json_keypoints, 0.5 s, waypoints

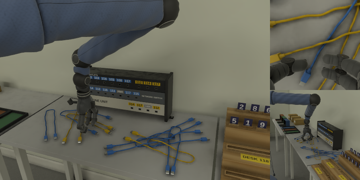R 644 -148 19, 5 4 -100, 100 6 5, 27, tips 0 -26 158, 15 24 160, -15 24 160. Base. Camera -197 -680 624, 87 29 -39, 30 -95 -4
{"arm": {"points": [637.9, -152.3, 138.6, 620.1, -149.5, 17.6, 667.4, -146.7, 20.0], "thumb": [0.0, -25.9, 158.2], "index": [15.2, 23.8, 160.0], "middle": [-15.2, 24.1, 159.9]}, "base": [0.0, 0.0, 0.000]}

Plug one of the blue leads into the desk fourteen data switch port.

{"arm": {"points": [637.8, -152.7, 171.8, 619.7, -150.0, 50.9, 667.0, -147.2, 53.1], "index": [15.2, 24.0, 159.6], "middle": [-15.2, 24.3, 159.8]}, "base": [-0.1, 0.2, 0.000]}
